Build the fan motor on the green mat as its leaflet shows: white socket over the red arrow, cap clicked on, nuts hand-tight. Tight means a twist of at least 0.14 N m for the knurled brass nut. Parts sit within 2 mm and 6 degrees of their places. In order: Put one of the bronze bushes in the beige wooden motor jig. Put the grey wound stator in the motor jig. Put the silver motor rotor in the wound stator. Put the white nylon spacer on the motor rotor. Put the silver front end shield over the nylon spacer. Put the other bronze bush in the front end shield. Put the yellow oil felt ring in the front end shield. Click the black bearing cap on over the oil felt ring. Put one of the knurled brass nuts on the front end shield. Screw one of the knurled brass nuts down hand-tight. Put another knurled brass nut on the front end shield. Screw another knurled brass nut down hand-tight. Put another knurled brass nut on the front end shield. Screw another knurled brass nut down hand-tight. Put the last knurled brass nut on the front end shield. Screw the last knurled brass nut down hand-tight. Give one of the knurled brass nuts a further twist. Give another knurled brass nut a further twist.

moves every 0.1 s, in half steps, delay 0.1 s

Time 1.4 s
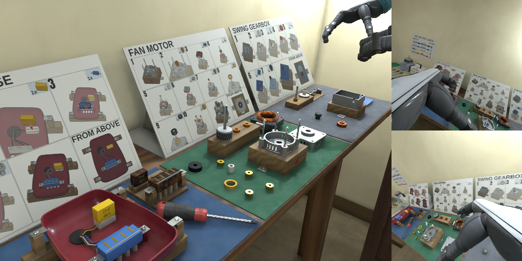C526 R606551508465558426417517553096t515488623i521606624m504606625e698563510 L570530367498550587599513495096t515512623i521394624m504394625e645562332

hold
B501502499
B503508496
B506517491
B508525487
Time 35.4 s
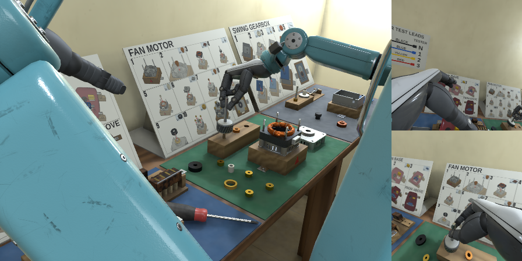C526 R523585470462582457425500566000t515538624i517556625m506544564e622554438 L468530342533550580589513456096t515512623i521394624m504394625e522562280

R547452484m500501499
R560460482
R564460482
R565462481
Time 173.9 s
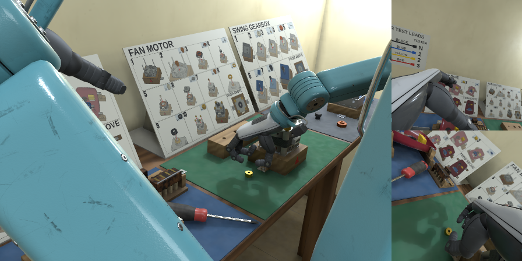C526 R534615439500600500407500536015t518526606i517568608m507544574e627549445 L468530342533550580589513456096t515512623i521394624m504394625e522562280

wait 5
R502514501
R502530501
R501534498
R501530498
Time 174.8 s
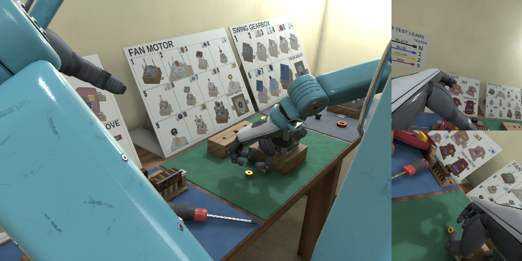C526 R535619439500600500407500536015t518526606i517568608m507544574e626550443 L468530342533550580589513456096t515512623i521394624m504394625e522562280

R500522500
R500516500
hold
hold
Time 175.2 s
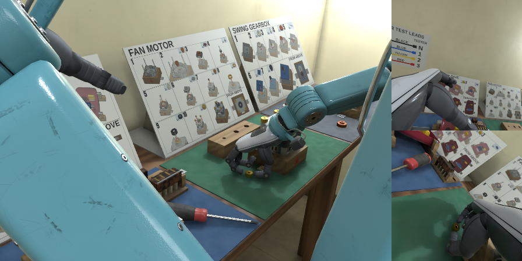C526 R535624439500600500407500536015t518526606i517568608m507544574e626552442 L468530342533550580589513456096t515512623i521394624m504394625e522562280

hold
Rt500505500i500495500
hold
R500502500i500495500
Ri501495500
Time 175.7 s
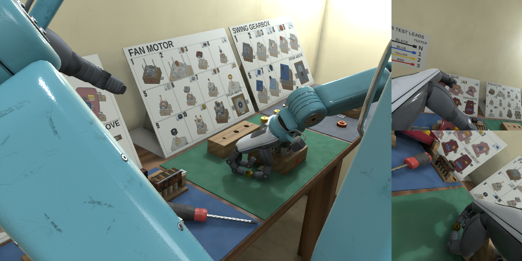C526 R535624439500600500407500536009t518530606i518564608m507544574e626552442 L468530342533550580589513456096t515512623i521394624m504394625e522562280

R500500500t500501500i501495500
Rt500502500i500497500
Rt500500499i500499499
Rt500503498i500497497m500500497
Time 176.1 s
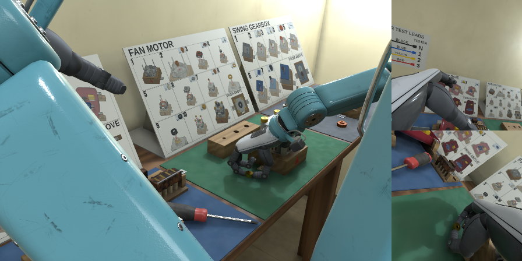C526 R535624439500600500407500536006t518531607i518560608m507544574e626552442 L468530342533550580589513456096t515512623i521394624m504394625e522562280

Rt500505497i501494496
Rm500500497
Ri501494498m500500497
Rt500502500i500496500m500500497
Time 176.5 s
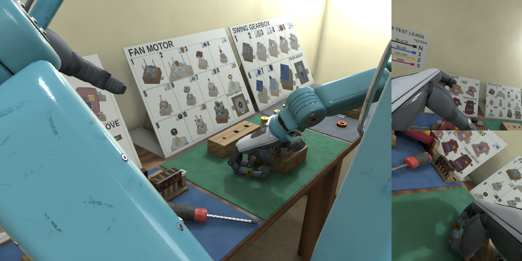C526 R535624439500600500407500536004t518533605i518560607m507544571e626552442 L468530342533550580589513456096t515512623i521394624m504394625e522562280

Rt500501500i500497500m500500497
Rm500500497
Rm500500497
R500486500i501496498
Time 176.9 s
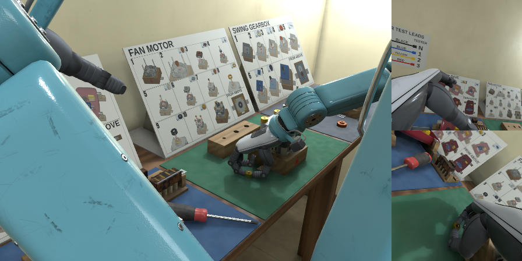C526 R535624439500600500407500536004t518533606i518560608m507544567e626552442 L468530342533550580589513456096t515512623i521394624m504394625e522562280

R500460500
R499428502e507474529
R500400500e507464538
R509388505498510499500e511464535
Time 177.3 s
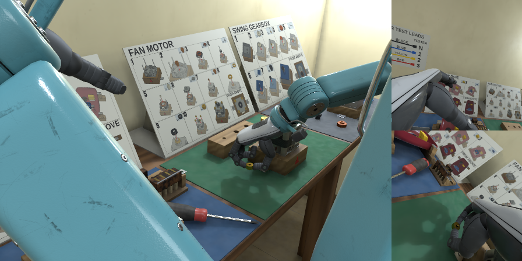C526 R535613439499600500407499536004t518533606i518560608m507544565e628547447 L468530342533550580589513456096t515512623i521394624m504394625e522562280

R522388514499526497500t500502499m500501499
R546402529501542498500i501494497
R571426545500556500500t501503498m500501498
R589444557500566500500t501504498i501493497
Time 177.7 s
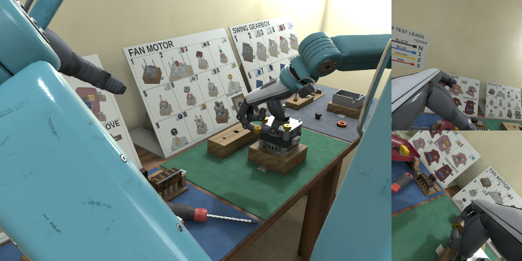C526 R542591443500600500417500556005t518533606i518560608m507545564e634542451 L468530342533550580589513456096t515512623i521394624m504394625e521562280

R597456564498568499500t500505497i501493496
R594472562499566497500e553476508
R588492556501560498500t500506497i501492496
R564516541501546498500t500506498
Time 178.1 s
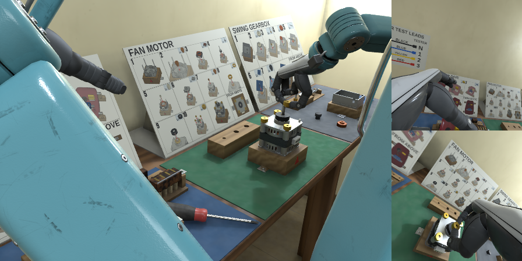C526 R561583456500600499452500588004t518533606i518559607m507545563e646537452 L468530342533550580589513456096t515512623i521394624m504394625e522562280

R532544520501526498500
R508552507501512498500t500505498i501493497
R500544500t500503499i501496499
R500526500500500500500t500502499
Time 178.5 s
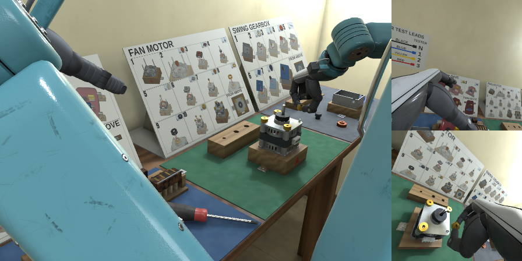C526 R567592460500600500469500595004t518533606i518559608m507545563e648540450 L468530342533550580589513456096t515512623i521394624m504394625e522562280

Rm500500501
hold
Rm500499502
R500502500
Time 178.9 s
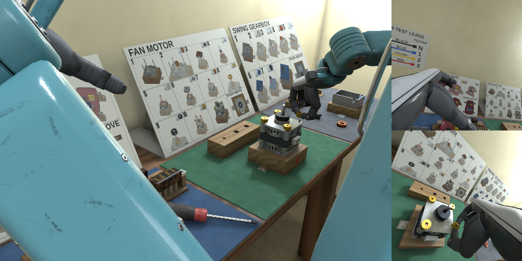C526 R567593460500600500468500595004t518533606i519559608m507545564e648541449 L468530342533550580589513456096t515512623i521394624m504394625e522562280

hold
hold
hold
R501500498504500502500
R501500498506500501500
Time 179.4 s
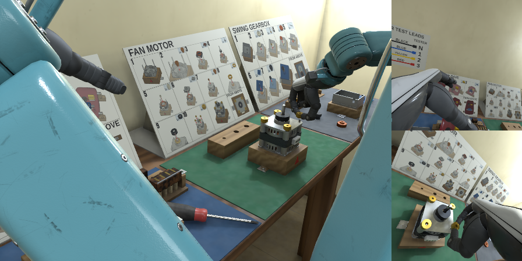C526 R568594460500600501468499595004t518533606i519559608m507544565e648541449 L468530342533550580589513456096t515512623i521394624m504394625e522562280

R503500499508500502500
R503500499508500502500
R502504501
R500508500
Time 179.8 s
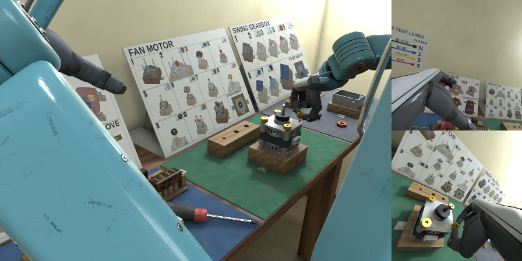C526 R568594460499600506468494595004t518533606i519559608m507544565e649541449 L468530342533550580589513456096t515512623i521394624m504394625e522562280

R500512500
R500512500
hold
hold
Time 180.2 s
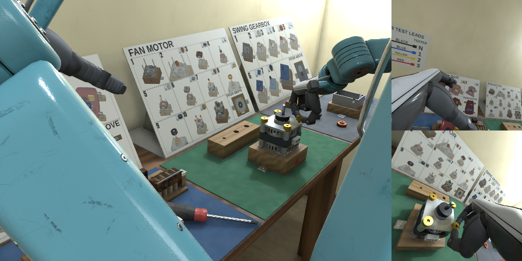C526 R568596460499600506468494595004t518533606i518559609m507544565e649542448 L468530342533550580589513456096t515512623i521394624m504394625e522562280

hold
Rt500501500i500497499
Rt501500500i500499500
Rt500499500i500501500
Rt500498500i500502499
Rt500497501i500502499
Rt500496501i500502499
Rt500498500i500503500
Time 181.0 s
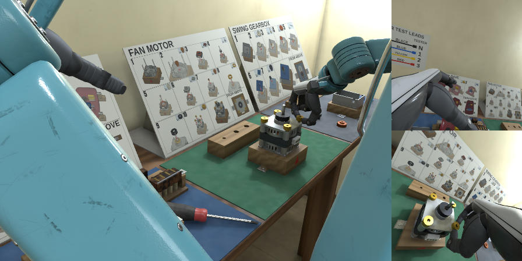C526 R568596460499600506468494595010t518529607i518563608m507544565e649542448 L468530342533550580589513456096t515512623i521394624m504394625e522562280

Ri500503500m500500501
Rm500499505
Rm500500506
Ri499500500m500500506
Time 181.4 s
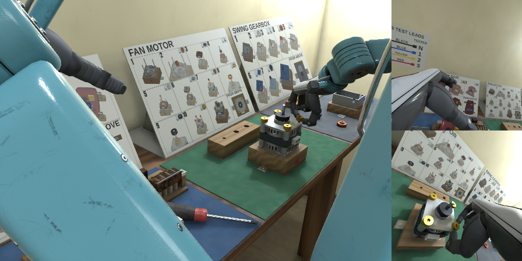C526 R568596460499600506468494595011t518529607i518565608m507544570e649542448 L468530342533550580589513456096t515512623i521394624m504394625e522562280

Rm500500504
Rm500500503
R498500499496510500500
R496500500491530500500
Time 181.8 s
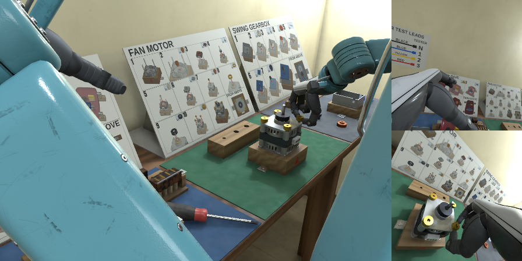C526 R568596460499600504471495596011t518529607i517565608m507543574e648543448 L468530342533550580589513456096t515512623i521394624m504394625e522562280

R496500500489532499500
R498500499494518499500
hold
hold
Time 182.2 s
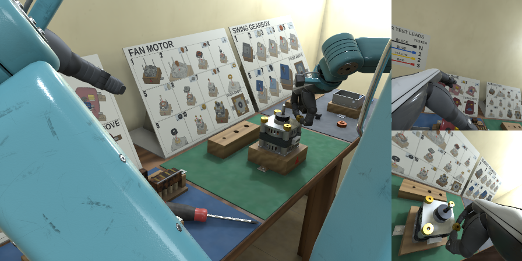C526 R568596460500600500485500599011t518529607i517565608m507544574e644545447 L468530342533550580589513456096t515512623i521394624m504394625e522562280

hold
R508500511e507488508
R512502520
R488500514
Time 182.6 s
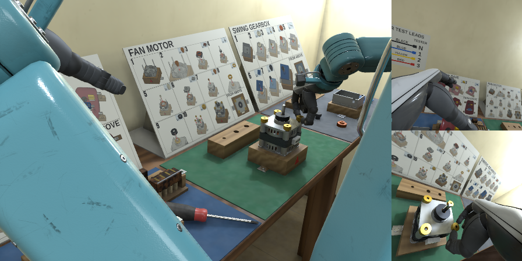C526 R569596462500600500485500599012t518528607i517565608m507544574e646544448 L468530342533550580589513456096t515512623i521394624m504394625e522562280

R462500500t499502499i500499499
R468498483
R497500471t502503498
R533502477
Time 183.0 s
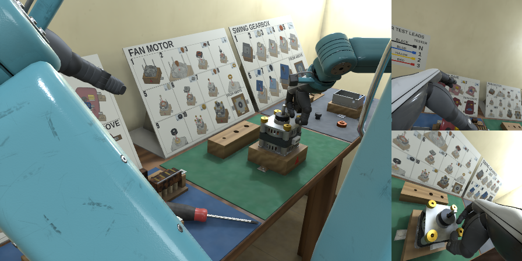C526 R565596458500600500485500599010t517529606i518565607m507544574e641546446 L467530343533550580589512456096t515512623i521394624m504394625e522562280

R550500495t501500500
R532502520i500498500
R496500532
R464500524
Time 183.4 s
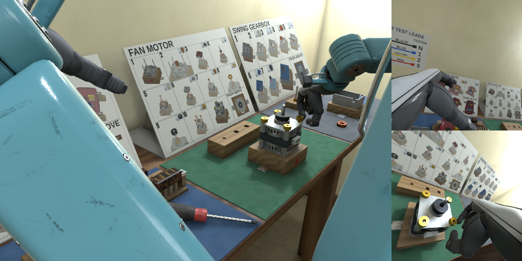C526 R569596462500600500485500599010t517529606i517565608m507544574e647544447 L468530342533550580589513456096t515512623i521394624m504394625e522562280

R451500503
R467498482e467512498
R497498471
R533500477
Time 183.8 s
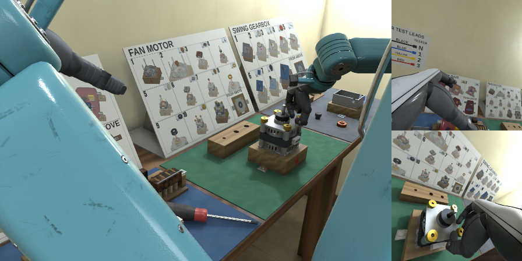C526 R565596458500600500485500599010t518529606i517565608m507544574e641546447 L467530343533550580589512456096t515512623i521394624m504394625e522562280

R549500497
R532502520
R499500531
R466500525
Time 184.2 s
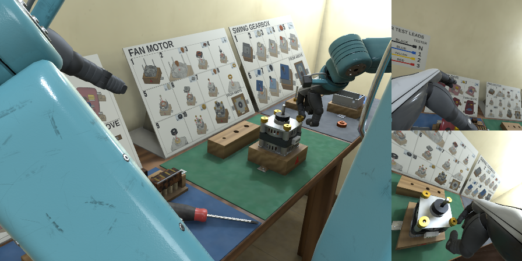C526 R569596462500600500485500599010t517529606i517565608m507544574e647543447 L468530342533550580589513456096t515512623i521394624m504394625e521562280

R451500503
R467498482
R497498471
R533502477
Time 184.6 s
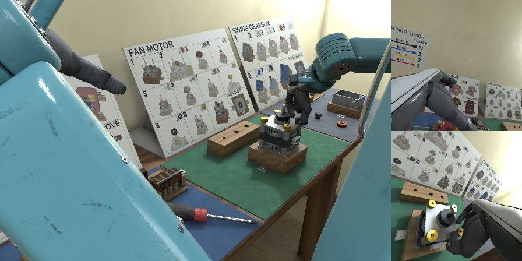C526 R565596458500600500485500599010t518529606i517565608m507544574e641547446 L467530342533550580589512456096t515512623i521394624m504394625e521562280

R550500495e544478508
R533502518
R498500533
R463500526
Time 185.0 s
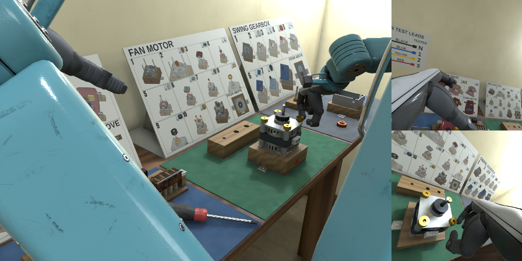C526 R570596461500600500485500599010t518529606i517565608m507544574e647543448 L468530342533550580589513456096t515512623i521394624m504394625e521562280

R449500502
R467496482502500501500
R499498472
R535502478
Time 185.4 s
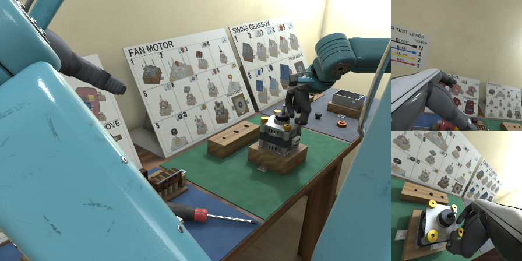C526 R565596458500600500485500599010t518529606i517565608m507544574e641546447 L467530343533550580589512456096t515512623i521394624m504394625e521562280

R550500495
R533502518
R498500533
R463500526
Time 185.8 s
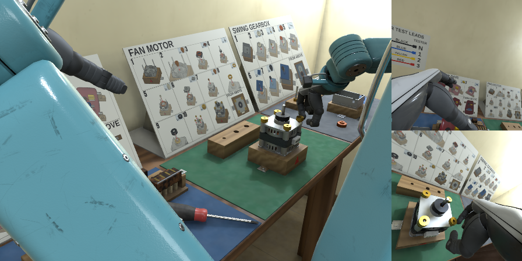C526 R569596462500600500485500599011t517529606i517565608m507544574e647544447 L468530342533550580589513456096t515512623i521394624m504394625e521562280

R449500502
R468496480
R499498472e495504497
R533502477
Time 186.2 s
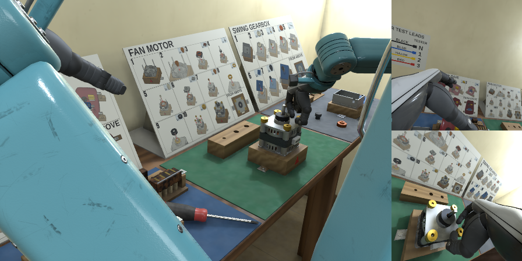C526 R565596458500600500485500599010t518529606i517565608m507544574e641546446 L467530342533550580589512456096t515512623i521394624m504394625e521562280

R549500497
R532502520
R499500531
R464500524
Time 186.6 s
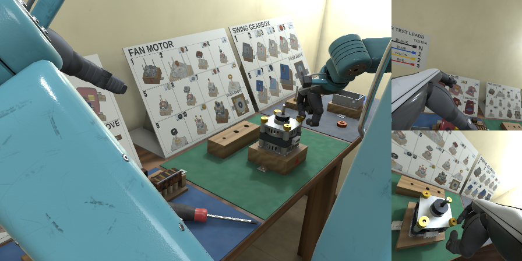C526 R569596462500600500485500599010t517529606i517565608m507544574e647543448 L468530342533550580589513456096t515512623i521394624m504394625e521562280

R451500503
R467496482
R499498472
R533502477
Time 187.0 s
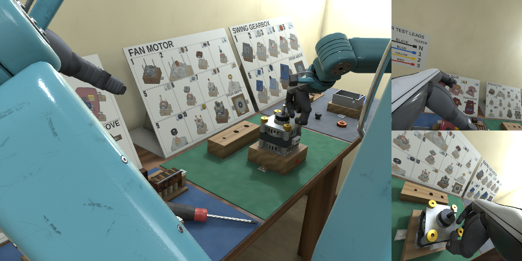C526 R565596458500600500485500599010t518529606i517565608m507544574e641546446 L467530342533550580589512456096t515512623i521394624m504394625e521562280

R551500494
R541502500
hold
hold
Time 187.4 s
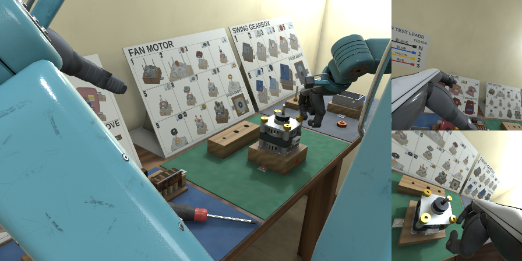C526 R572596457500600500485500599010t518529606i517565608m507544574e648544446 L468530342533550580589513456096t515512623i521394624m504394625e521562280

hold
R491500520e493492510
R483502536
R463502526
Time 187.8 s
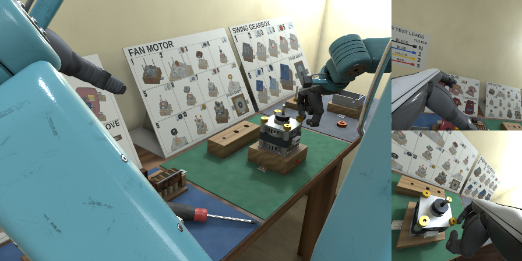C526 R570596461500600500485500599010t518529606i517565608m507544574e646543448 L468530342533550580589513456096t515512623i521394624m504394625e521562280

R452502501
R467496482
R497498471
R533500477
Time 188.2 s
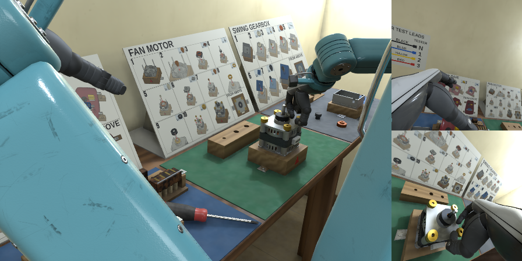C526 R564596458500600500485500599010t518529606i517565608m507544574e641546446 L467530342533550580589512456096t515512623i521394624m504394625e521562280

R552500496
R535502519
R499502531
R463500526
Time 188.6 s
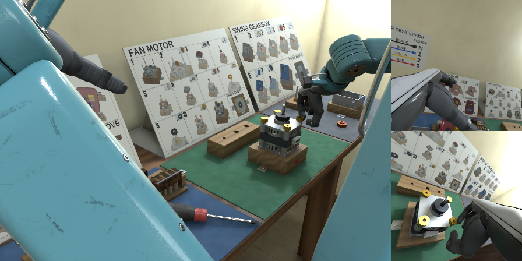C526 R570597461500600500485500599010t518529606i517565608m507544574e647544447 L468530342533550580589513456096t515512623i521394624m504394625e522562280

R448500504e451512503
R468496480
R497498471
R533502477
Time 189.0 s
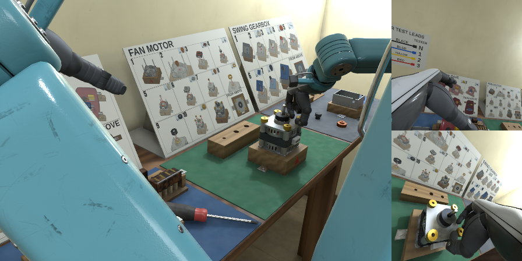C526 R565596458500600500485500599010t518529606i517565608m507544574e641546447 L467530343533550580589512456096t515512623i521394624m504394625e521562280

R549500497
R534502521
R499500531
R464498524
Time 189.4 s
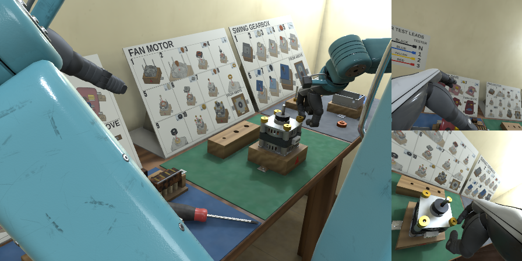C526 R570596461500600500485500599010t518529606i517565608m507544574e647543448 L468530342533550580589513456096t515512623i521394624m504394625e521562280

R449500502
R467498482
R499498472
R535502478
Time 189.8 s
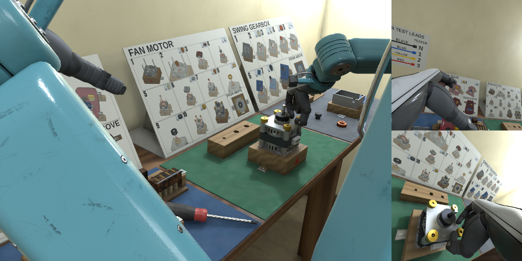C526 R565596458500600500485500599010t518529606i517565608m507544574e641547446 L467530342533550580589512456096t515512623i521394624m504394625e521562280

R550500495
R533502518e530478512
R498500533e500484513
R463500526
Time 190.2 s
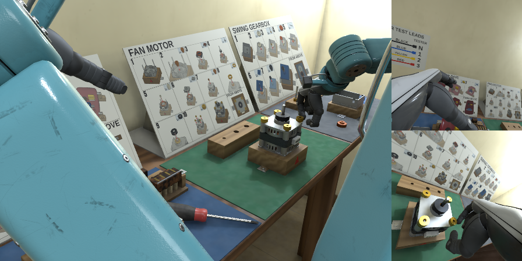C526 R570596461500600500485500599010t518529606i517565608m507544574e647543448 L468530342533550580589513456096t515512623i521394624m504394625e521562280

R449500502
R467498482
R499498472
R535500478
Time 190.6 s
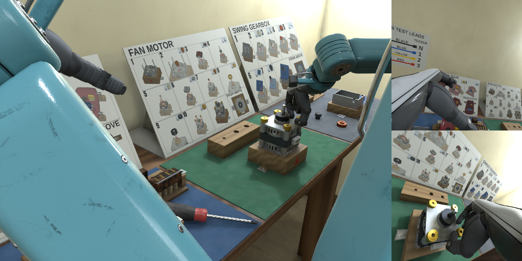C526 R565596458500600500485500599010t518529606i517565608m507544574e641546446 L467530343533550580589512456096t515512623i521394624m504394625e522562280

R550500495
R533502518
R498500533
R463500526
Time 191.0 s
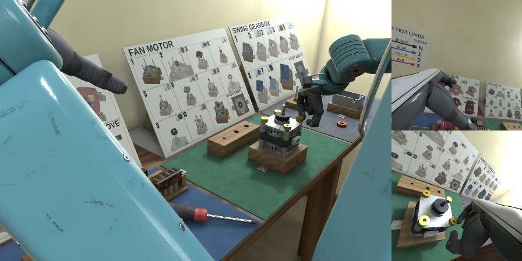C526 R570596461500600500485500599010t518529606i517565608m507544574e647544447 L468530342533550580589513456096t515512623i521394624m504394625e522562280

R449500502
R468498480
R497498471e495504497
R533502477
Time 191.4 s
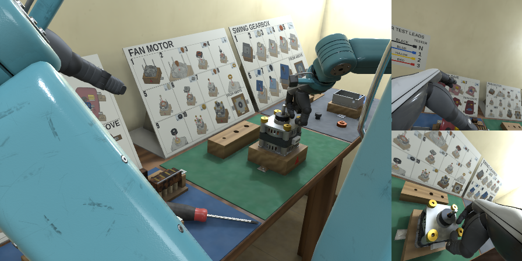C526 R565596457500600500485500599010t518529606i517565608m507544574e641546446 L467530343533550580589513456096t515512623i521394624m504394625e522562280

R549500497
R535502519
R499500531
R463500526
